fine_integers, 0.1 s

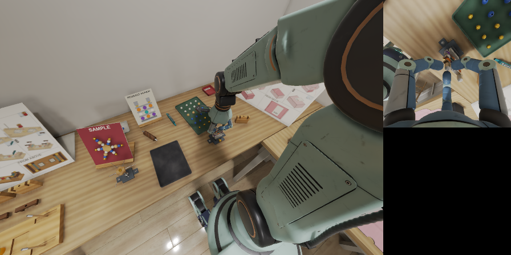R 290 -86 108, 0 -1 -100, 36 -93 1, 17, tips 0 -16 132, 15 9 133, -14 8 133. Base. Head -28 55. Camera 44 176 605, 51 -27 -82, -47 -88 0
29010,-8598,10812,30840,5675,-19,1732,0,-1644,13221,1466,902,13315,-1434,779,13295,0,0,0,-4876,9613

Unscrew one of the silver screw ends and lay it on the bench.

29091,-8644,10930,31352,-707,-36,1699,0,-1684,13221,1463,851,13319,-1373,734,13297,3,-1,0,-4876,9611
